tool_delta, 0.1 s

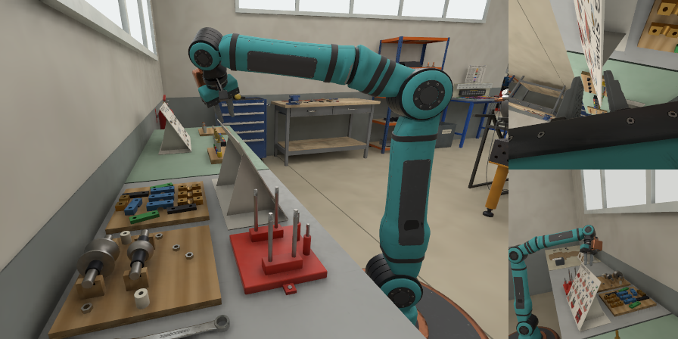R -94 121 866, 12 84 53, -85 37 -39, 30. Base. Camera 1282, 0 34 94, 100 1 0

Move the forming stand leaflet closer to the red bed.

R513519511519508506500 B500500500
